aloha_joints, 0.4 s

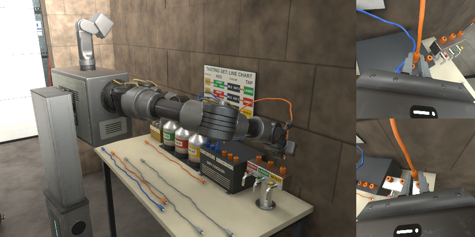R joints 100 87 -120 90 -15 8 86, 570 -615 287, 80 18 -57, 22 -98 -1, 15. L joints 77 -16 -97 69 -28 -37 106, 580 -287 259, 57 -60 -56, -72 -70 2, 15. Torso joints 851. Base. Camera -467 -1131 785, 63 71 -30, 74 -67 -2
[1.352, -0.273, -1.686, 1.200, -0.493, -0.638, 1.843, 0.14, 1.750, 1.512, -2.099, 1.570, -0.264, 0.142, 1.494, 0.14, 0.851, 0.000, 0.000, 0.000]

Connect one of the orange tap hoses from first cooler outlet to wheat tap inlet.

[1.341, -0.269, -1.736, 1.223, -0.411, -0.674, 1.818, 0.00, 1.714, 1.526, -2.118, 1.592, -0.160, 0.126, 1.488, 0.00, 0.850, 0.000, 0.000, 0.000]
